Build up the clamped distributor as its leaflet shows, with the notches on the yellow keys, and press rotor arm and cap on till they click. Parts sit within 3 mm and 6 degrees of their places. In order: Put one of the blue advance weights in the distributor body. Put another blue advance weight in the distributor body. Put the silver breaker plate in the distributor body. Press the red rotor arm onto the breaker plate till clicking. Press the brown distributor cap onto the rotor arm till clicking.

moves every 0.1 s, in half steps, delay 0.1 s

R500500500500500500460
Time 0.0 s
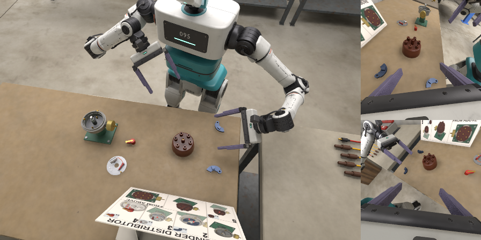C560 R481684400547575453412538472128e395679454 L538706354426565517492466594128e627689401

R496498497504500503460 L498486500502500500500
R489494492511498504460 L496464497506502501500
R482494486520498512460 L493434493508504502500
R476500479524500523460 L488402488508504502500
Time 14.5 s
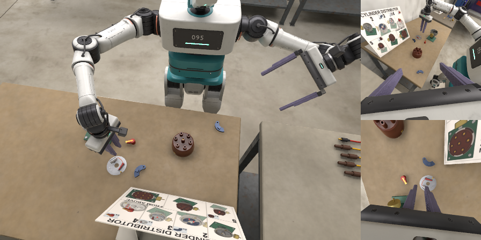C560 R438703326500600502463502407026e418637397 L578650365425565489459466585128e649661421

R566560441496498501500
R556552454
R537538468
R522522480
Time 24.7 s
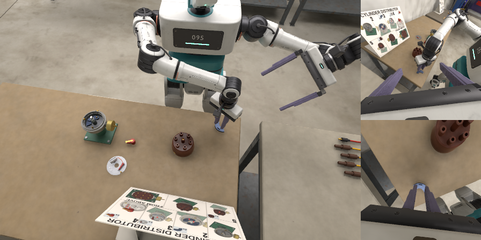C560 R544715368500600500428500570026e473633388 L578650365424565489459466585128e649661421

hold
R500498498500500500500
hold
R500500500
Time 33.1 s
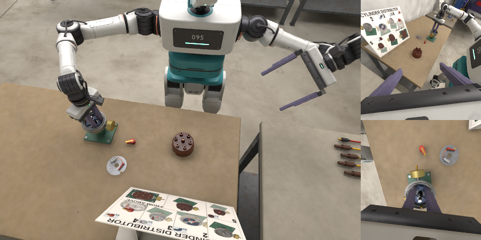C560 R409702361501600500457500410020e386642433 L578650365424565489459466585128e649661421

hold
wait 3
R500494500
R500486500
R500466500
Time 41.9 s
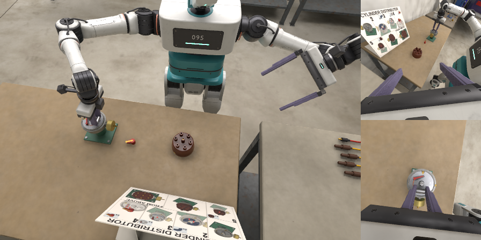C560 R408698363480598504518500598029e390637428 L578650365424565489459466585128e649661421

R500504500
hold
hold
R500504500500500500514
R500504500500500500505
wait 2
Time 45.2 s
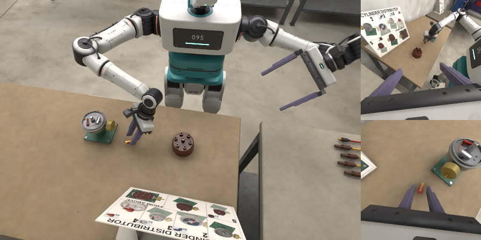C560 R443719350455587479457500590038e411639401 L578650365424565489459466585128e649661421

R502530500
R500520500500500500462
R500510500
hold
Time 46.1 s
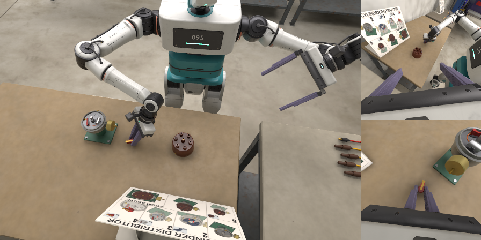C560 R443724350455587479457500590021e412641400 L578650365424565489459466585128e649661421

R500478500
R500462500
R500452500
R500450500
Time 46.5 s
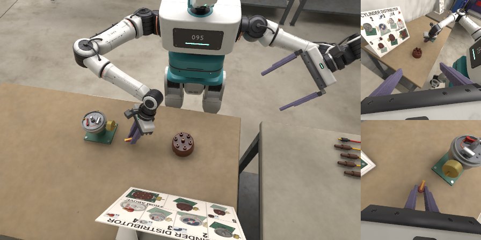C560 R443716349455587478457500590021e411638401 L578650365424565489459466585128e649661421

R500456502
R500474500
R500492500
hold
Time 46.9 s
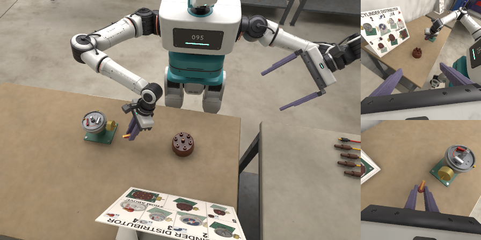C560 R443710350455587479457500590021e410635402 L578650365424565489459466585128e649661421

hold
R492482500
R480460500500504500500e491474515
R469432492500512500500
R458412488500518500500
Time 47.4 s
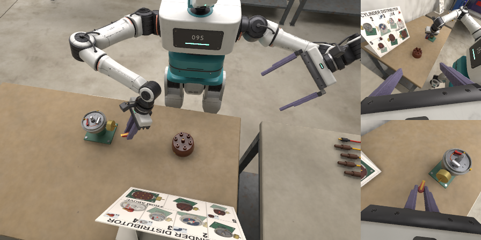C560 R440704349455587480459500591021e409631405 L578650365424565489459466585128e649661421

R436416502500526500500
R416432523500530502500e472468541
R405454541500530502500e461470556
R402472552500528500500e454488560
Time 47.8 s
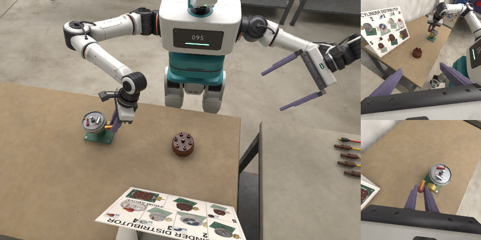C560 R425687352452587489478500597021e403624414 L578650365424565489459466585128e649661421

R409490552500524500500e454504556
R422500544502520502500
R445504530502514502500
R468506516
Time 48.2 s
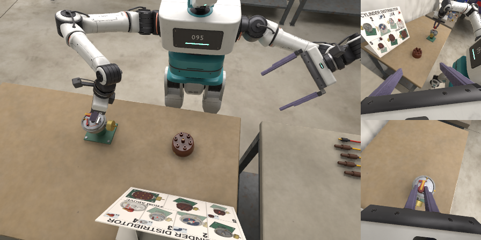C560 R406685362450587497494500600021e394626425 L578650365424564489459466585128e649661421

R484504507500502500500
R496502501500502500500
hold
hold
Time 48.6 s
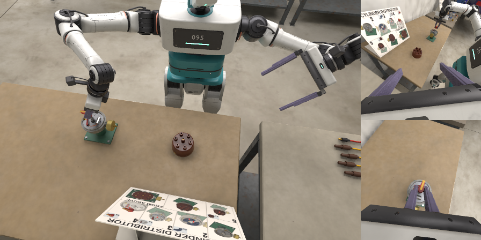C560 R403686363450587498497500600021e393627426 L578650365424565489459466585128e649661421

R500512500
R502524500
R502526500
R500522498
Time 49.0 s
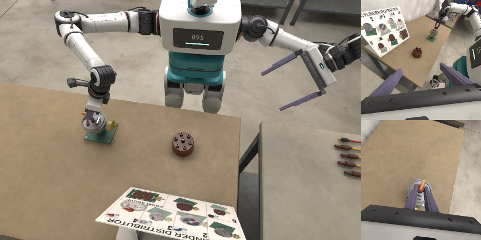C560 R403689363450587498497500600021e393628425 L578650365424565489459466585128e649661421

R498520500
R498516500
R498512500
R498512500
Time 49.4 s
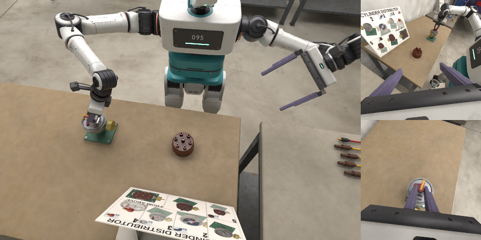C560 R403693363450587498497500600021e393629425 L578650365424565489459466585128e649661421

R498512500
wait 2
R498504500
R500498500
R500496500
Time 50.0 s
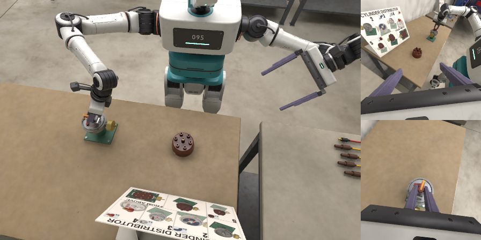C560 R403693363450587498497500600021e393629425 L578650365424565489459466585128e649661421

hold
hold
R500496500500500500515
R500496500500500500511
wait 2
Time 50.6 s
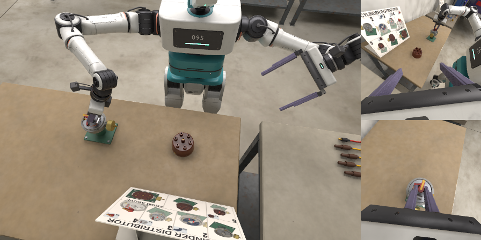C560 R403692363450587498497500600027e393629425 L578650365424565489459466585128e649661421

hold
hold
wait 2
R500494500
R504486501500498500500
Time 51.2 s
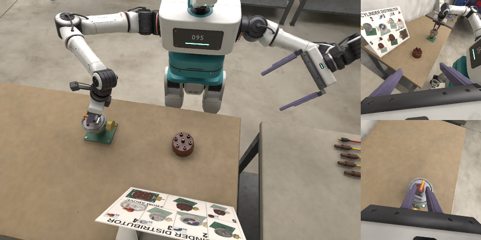C560 R403692363450587498497500600032e393629425 L578650365424565489459466585128e649661421

R523474496504486499500
R547466489509472498540
R576474478509454496540
R597488472511438494540e523478476
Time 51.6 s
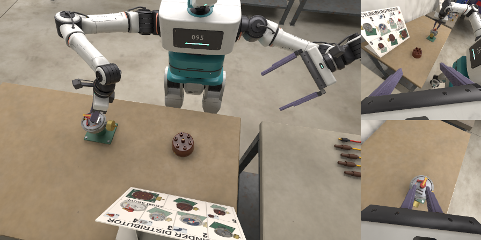C560 R413686361453588492476495597032e396626423 L578650365424565489459466585128e649661421

R608496468509430494540e523482476
R610498468507428493540e523488476
R608502468505428493540e521494477
R606504467503430493540e518496479
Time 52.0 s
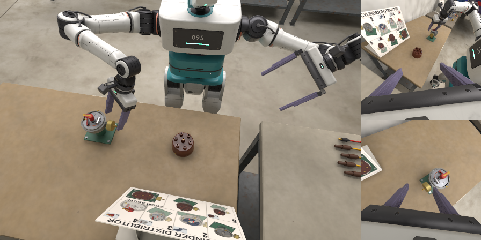C560 R437685354465591475429492570103e401623417 L578650365424565489459466585128e649661421

R606508469502428492525
R608510470500428492500
R605514471497428493500
R603518473497428493500
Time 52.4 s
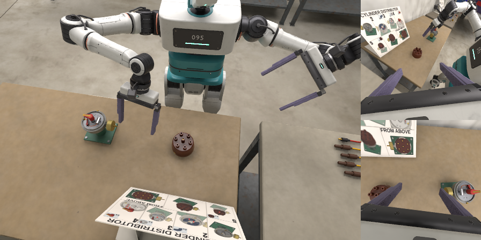C560 R461687347487592463402495522128e405624411 L578650365424565489459466585128e649661421

R603520475495430493500
R600524479493430493500e512520480
R599530484491430492500
R596534490489432492500
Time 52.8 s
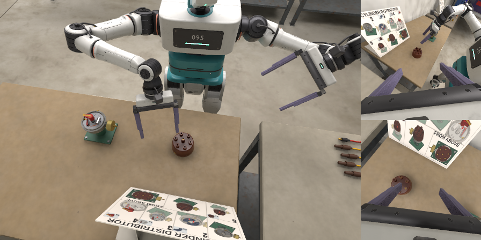C560 R483693343513590459405499468128e408629406 L578650365424565489459466585128e649661421

R584536496490440490500
R571536501491450492500
R550528504493464495500
R530518504495478495500
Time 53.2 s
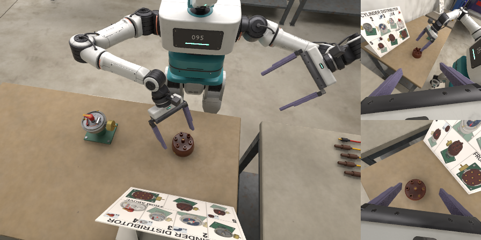C560 R499700343533587462424500435128e410637402 L578650365424565489459466585128e649661421

R512508502
R502502500
R500502500500500500500
hold
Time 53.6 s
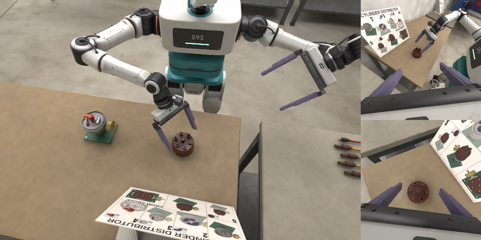C560 R501701343535586463427500431128e410638402 L578650365424565489459466585128e649661421

R500504500
R504520503
R507540505
R505550505e503518494
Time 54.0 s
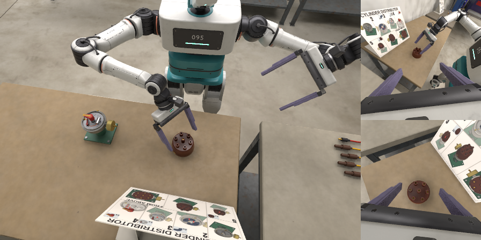C560 R501706344535586463427500431128e410640402 L578650365424565489459466585128e649661421

R503554505e501520496
R502550502e501522496
R500544500e505518495
R500528500
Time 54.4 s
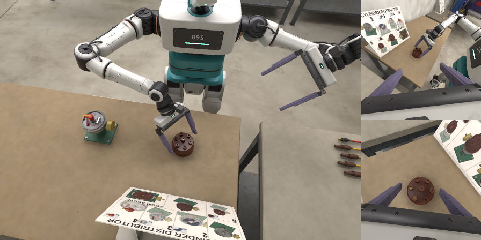C560 R502716344535586463427500432128e411644400 L578650365424565489459466585128e649661421

R500518502500498500460
R500508500500498500460
R498502498500500500460
hold
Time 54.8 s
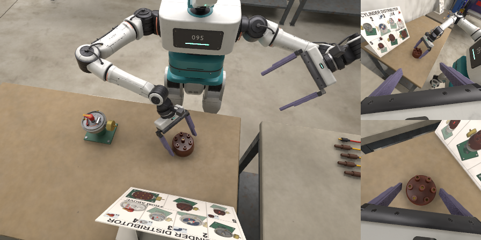C560 R502719344536586463428500431107e411646400 L578650365424565489459466585128e649661421

R500500500500500500460
R500500500500500500490
R500498500500500500490
R500488500500500500490
R500474500
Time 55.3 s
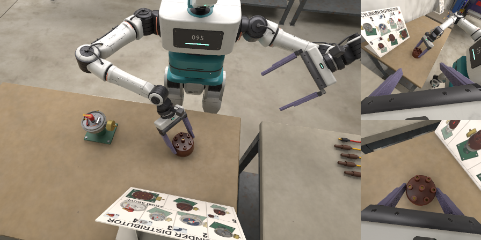C560 R502718344536586463428500431100e411645400 L578650365424565489459466585128e649661421

R500456500
R500446500
R500444500
R500450500
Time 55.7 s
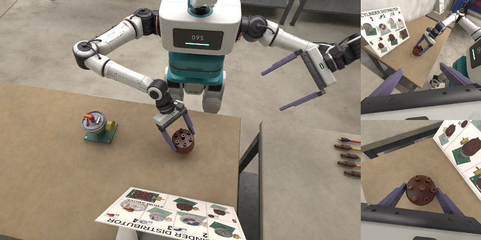C560 R502708344535586463428500431100e410640401 L578650365424565489459466585128e649661421

R500470500
hold
hold
R487484502498508500500
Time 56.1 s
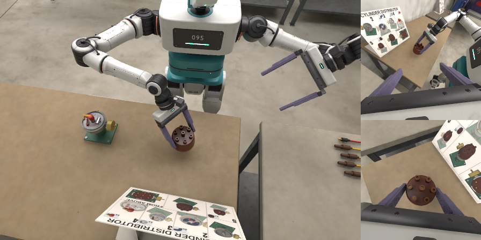C560 R502704344536586463428500431100e410639402 L578650365424565489459466585128e649661421

R471466505498518500500
R449442511500530500500e476462530
R434426516502544500500
R429422519502552500500
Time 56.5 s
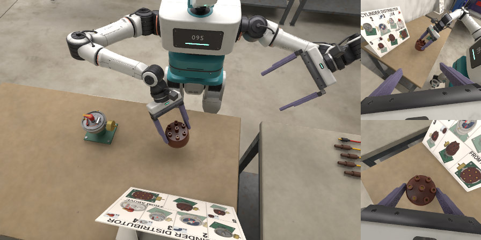C560 R491692346526586456414500449100e405632408 L578650365424565489459466585128e649661421

R431426519500558500500
R431434519500562500500
R429440519502564502500
R427448521502566502500e507456516
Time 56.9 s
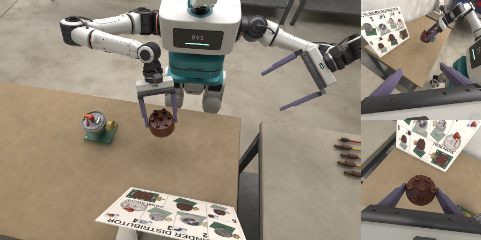C560 R476678351504586448400500493100e404623414 L578650365424565489459466585128e649661421

R425456520500568500500e509458516
R421466519500568500500e508468512
R419474519502570500500e509476506
R417484519502572502500e507482503
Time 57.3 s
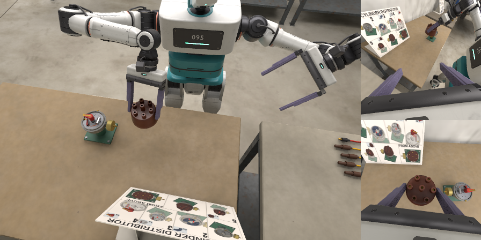C560 R459670355479586453410501543100e405616417 L578650365424565489459466585128e649660421

R415492518502572502500e506488503
R411498517500570502500e504484509
R407506517500570502500e504470519
R403514516500570500500e502474519
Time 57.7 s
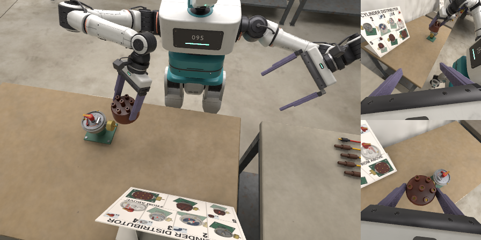C560 R439669359457586472445500584100e405612419 L578650365424565489459466585128e649661421

R401520516500570500500e494496511
R398526513500566500500
R398530513502562502500
R404528512502552502500
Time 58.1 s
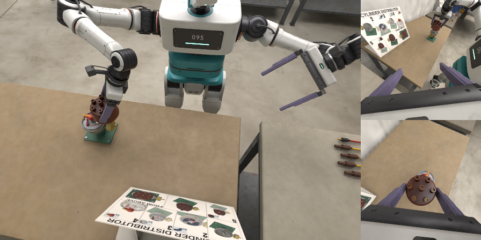C560 R417675362449586497494500600100e402614421 L578650365424565489459466585128e649661421

R417524510500540502500
R440516507498526502500
R465508503500514500500
R485502501500506500500
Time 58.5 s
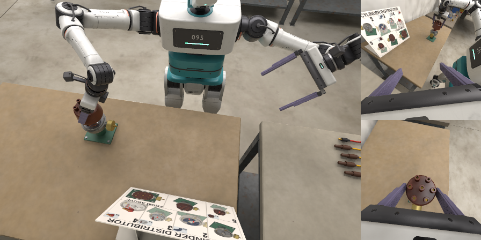C560 R403679364450586509516500599100e399618423 L578650365424565489459466585128e649661421

hold
R500498500500500502500
hold
R502502500
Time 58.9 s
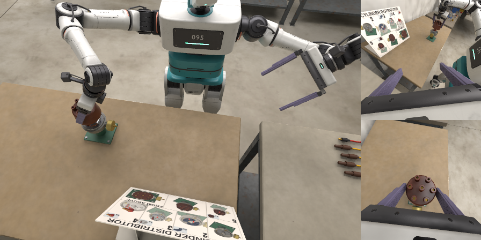C560 R402679364449586509517500599100e399618423 L578650365424565489459466585128e649661421

R502516500
R502530498
R500538498e499508496
R500540500e499508496
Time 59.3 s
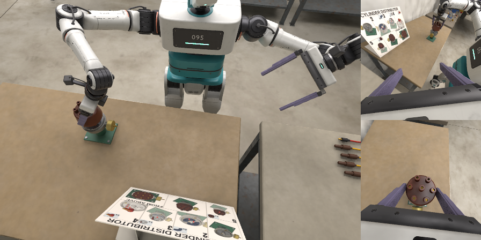C560 R403685363449586509517500599100e399620422 L578650365424565489459466585128e649661421

R502534500
R502528500
R500522500
R498516500
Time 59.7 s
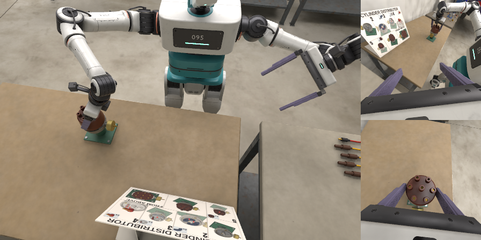C560 R403692363449586509517500599100e398622421 L578650365424565489459466585128e649660421

R498512500
R498516502
R496520501
R496522501
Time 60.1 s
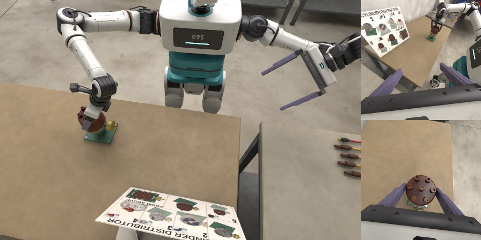C560 R403692364448585509517500599100e398623420 L578650366424564489459466585128e649660421

R494522501
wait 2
R498510500
R500498500
R500496500
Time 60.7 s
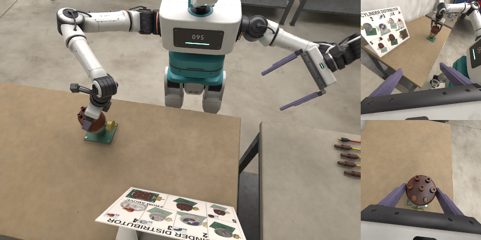C560 R403692364449585509517500599100e398623421 L578650365424565489459466585128e649661421

hold
hold
R500496500500500500522
hold
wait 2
